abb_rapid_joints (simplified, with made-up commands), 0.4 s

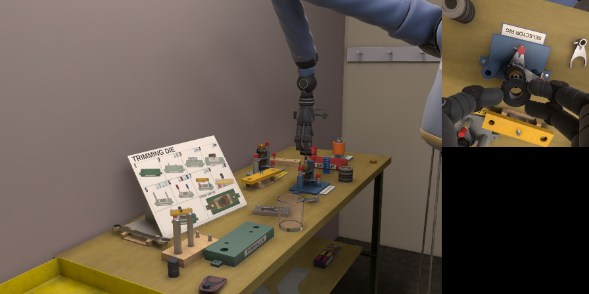R joints 113 -2 124 132 51 -3 82, 450 -538 158, 0 0 -100, 41 91 0, 29, tips 0 -27 159, 15 25 161, -15 23 160. Torso joints 873. Base. Camera 791 1245 573, 0 -98 -22, -100 1 -3
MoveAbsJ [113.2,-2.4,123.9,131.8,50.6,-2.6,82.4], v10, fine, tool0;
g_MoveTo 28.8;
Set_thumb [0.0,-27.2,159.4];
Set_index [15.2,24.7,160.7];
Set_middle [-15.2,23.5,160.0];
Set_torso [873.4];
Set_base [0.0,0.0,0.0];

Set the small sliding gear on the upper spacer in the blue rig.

MoveAbsJ [111.5,-2.4,124.7,130.4,50.1,-2.1,83.9], v40, fine, tool0;
g_MoveTo 14.0;
Set_thumb [0.0,-20.3,156.0];
Set_index [15.2,17.9,158.3];
Set_middle [-15.2,18.8,157.8];
